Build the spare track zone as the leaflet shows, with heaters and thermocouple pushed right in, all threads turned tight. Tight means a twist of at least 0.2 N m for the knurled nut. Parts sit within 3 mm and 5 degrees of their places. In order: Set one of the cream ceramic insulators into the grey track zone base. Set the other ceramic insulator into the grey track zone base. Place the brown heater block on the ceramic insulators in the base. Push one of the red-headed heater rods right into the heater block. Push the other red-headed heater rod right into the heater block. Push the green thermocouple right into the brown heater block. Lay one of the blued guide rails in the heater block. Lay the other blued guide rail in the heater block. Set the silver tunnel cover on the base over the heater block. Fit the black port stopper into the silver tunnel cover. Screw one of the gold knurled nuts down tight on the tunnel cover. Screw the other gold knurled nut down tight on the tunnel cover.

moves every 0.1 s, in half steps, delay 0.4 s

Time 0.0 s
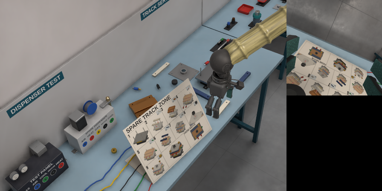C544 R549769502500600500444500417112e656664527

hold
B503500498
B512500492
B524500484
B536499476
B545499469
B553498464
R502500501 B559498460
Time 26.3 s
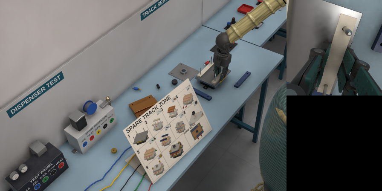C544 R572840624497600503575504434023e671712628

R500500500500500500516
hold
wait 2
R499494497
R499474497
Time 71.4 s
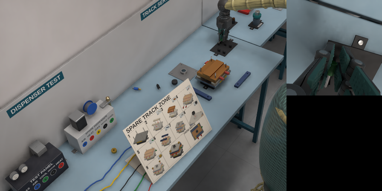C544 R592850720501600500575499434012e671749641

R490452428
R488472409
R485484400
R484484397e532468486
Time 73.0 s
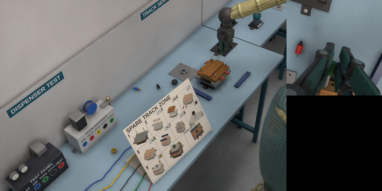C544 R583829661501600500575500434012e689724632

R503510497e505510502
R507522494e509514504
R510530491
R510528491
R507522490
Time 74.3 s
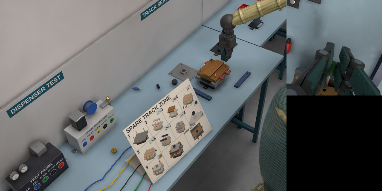C544 R586837657501600500575499434012e690726632

R492500492
R493498490
R493498490
R491498490
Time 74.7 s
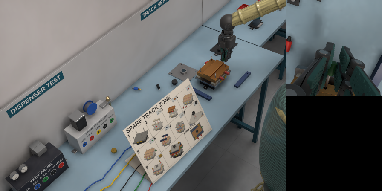C544 R584837656501600500575499434012e689726632

hold
R497498497
hold
hold
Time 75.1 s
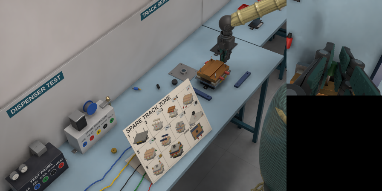C544 R583837655501600500575499434012e688725632

R490498487e495502502
R483498479e490500502
R481498479
R485498485
R491498490
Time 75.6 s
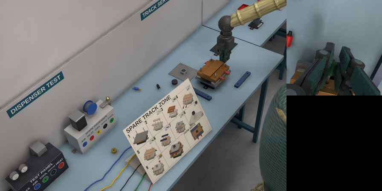C544 R582837654501600500575499434012e687725632

hold
hold
R498498499
hold
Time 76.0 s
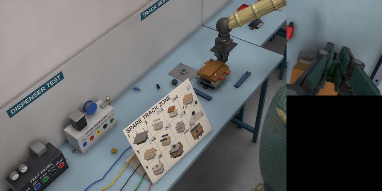C544 R579837650501600500575499434012e684724633

hold
hold
R498500499
hold
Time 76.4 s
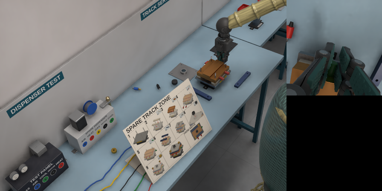C544 R579837650501600500575499434012e684724633

hold
hold
R498500499500500500512
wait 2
R500498500
R503494499
R503476499
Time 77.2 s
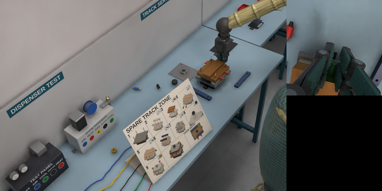C544 R579837650501600500575499434020e684724633

R508458501502500501540
R535458505
R566474505e576504488
R589502502e591520488
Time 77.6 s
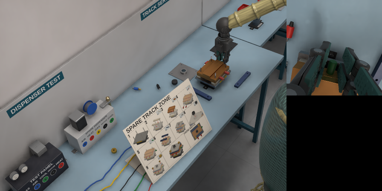C544 R579836650501600500575499434024e684724633

R594526491e589526487
R578538458e576524487
R555536430e555518489
R536530420e532510492
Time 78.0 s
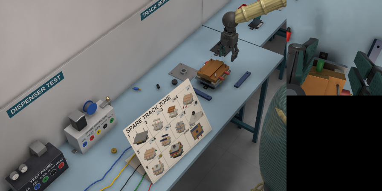C544 R589829651500600501575500434064e694722630

R521524424e518504495
R512518444
R507512464
R501504483
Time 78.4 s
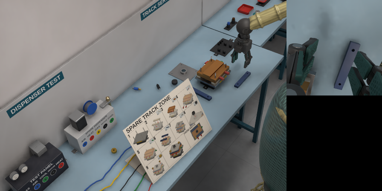C544 R604837641500600500575500434064e711727627

hold
hold
hold
R492514492500500500480
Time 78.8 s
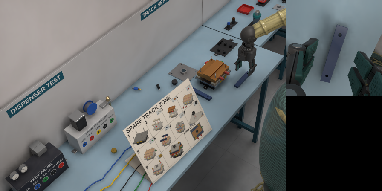C544 R607840630500600500575500434064e713728626

R485528485
R485538485
R490538489e479512513
R498532495
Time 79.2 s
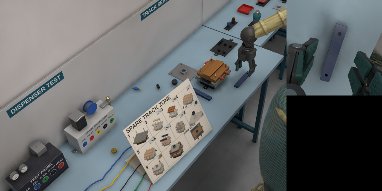C544 R606840630500600500575500434064e713728626

R500524500
R498514499
hold
hold
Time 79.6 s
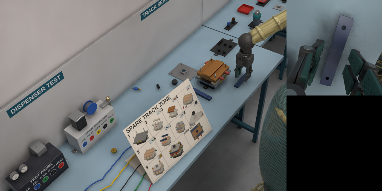C544 R604848627501600500575500434044e707729629

R501498498500500500460
R500500500500500500460
R500500500500500500460
R500500500500500500476
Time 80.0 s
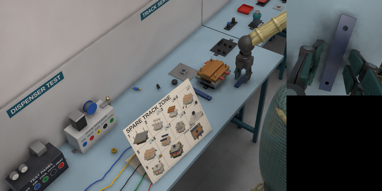C544 R604851627500600500575500434044e706730630

hold
hold
R500480500
R498458499
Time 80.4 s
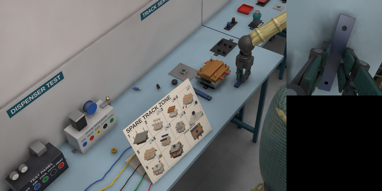C544 R604851627500600500575500434024e706730630

R496434498e522480486
R491416500e521476483
R479406504e507468484
R466406507e489464486
R450412513
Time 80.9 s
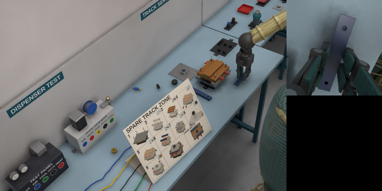C544 R604846627500600500575500434024e707728629

R441422515
R428434519
R419448521e428472505
R411474524e416484511
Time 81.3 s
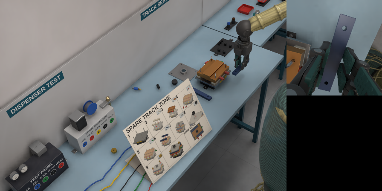C544 R599826629500600500575500434024e709722625

R408494525e408492514
R418512523
R434520517
R453518512
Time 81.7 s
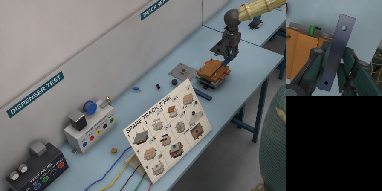C544 R583814634501600500575499434024e697714625

R470512509
R488506503
R497500501
hold
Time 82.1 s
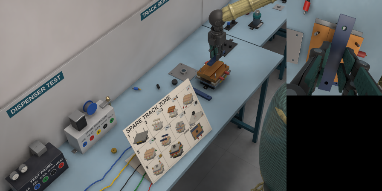C544 R566817638501600500575499434024e678713628

hold
hold
R485498500
R471500500
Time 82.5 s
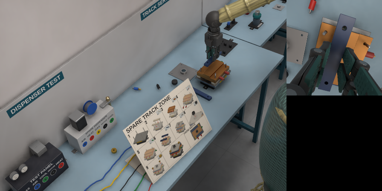C544 R564818639500600500575500434024e673714629

R461502500
R460502502e463508503
R471504500499500502500
R485508500
hold
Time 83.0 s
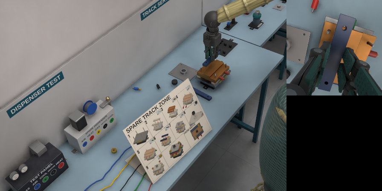C544 R561818640500600500575500434024e670714629

hold
hold
hold
R500498500
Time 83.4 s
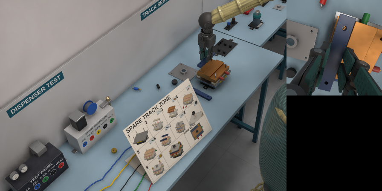C544 R555820640500600500575500434024e665715630

hold
R500498500
hold
hold
R501500498
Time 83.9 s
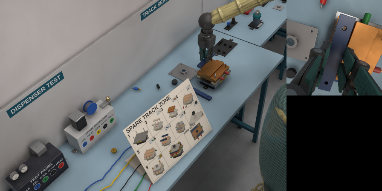C544 R554820640500600500575500434024e664715630

R501504498
R501508498
R499508497
R500510500
R500508500
R500508500
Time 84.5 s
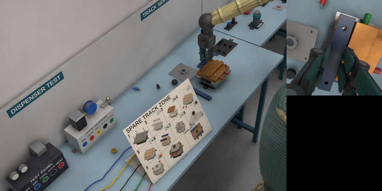C544 R555821640500600500575500434024e664716630

R501508498
R500508500
R500508500
R500508500
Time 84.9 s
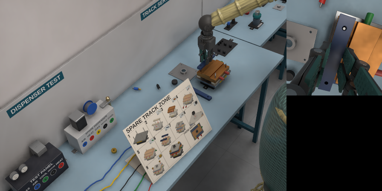C544 R555824640500600500575500434024e664717630

R501510498
R501510498
R500508500
R500506500
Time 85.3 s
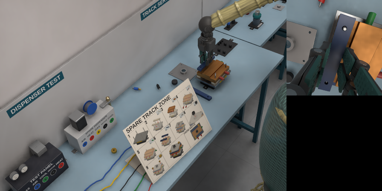C544 R555826640500600499575500434024e663717631

hold
hold
hold
R500498500501500498510
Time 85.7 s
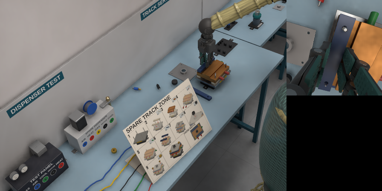C544 R555829640500600500575500434024e662718631

R500498500500500500507
hold
hold
R499490497e504502502
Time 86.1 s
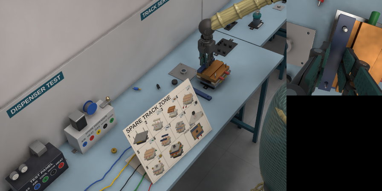C544 R555829640500600500575500434024e662718631

R499470497e508494497
R499448493501496498519e510482491
R493428482500486500500
R484424462500468500500
